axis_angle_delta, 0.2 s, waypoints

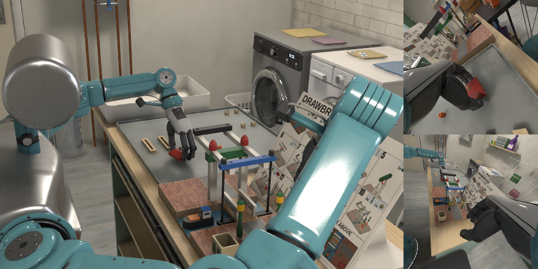R 507 -275 292, -27 27 -93, 71 71 0, 32, tips 15 23 124, 21 70 125, 4 70 125. L 559 417 35, 0 0 -100, -24 97 0, 51, tips 15 -14 124, 21 -79 125, 4 -80 126. Base. Camera 97 -853 673, 36 85 -39, 92 -38 1

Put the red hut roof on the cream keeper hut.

right gripper: 3.2; thumb: 0.0 0.0 0.0; index: 0.0 -0.1 0.0; middle: 0.0 0.0 0.0
left position: 0.0 0.0 1.0; gripper: 3.6; thumb: 0.1 -1.9 -0.3; index: -0.1 1.2 -0.1; middle: 0.0 0.8 -0.1
base: 0.0 0.0 0.0
